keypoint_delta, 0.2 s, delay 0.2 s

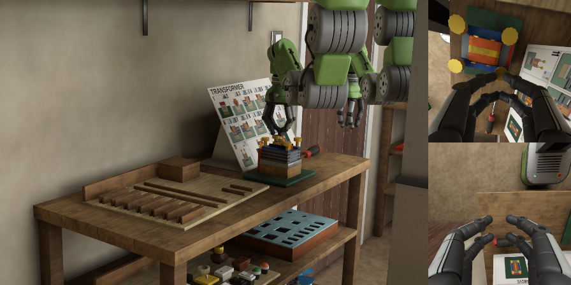R 489 401 2097, 0 100 0, -59 0 -81, 22, tips 18 -19 147, 18 19 147, -18 19 147, -18 -19 146. L 219 397 1929, 0 100 0, -90 0 44, 9, tips 20 12 146, 18 -12 146, -18 -5 143, -18 5 143. Base. Camera 536, 0 22 97, 100 -2 0

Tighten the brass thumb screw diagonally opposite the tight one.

R499500500504500504498500497t500499500i500500500m500500500r500500501 L504503494515500504489500498t499475486i500536476m500529480r500472481 B500500500
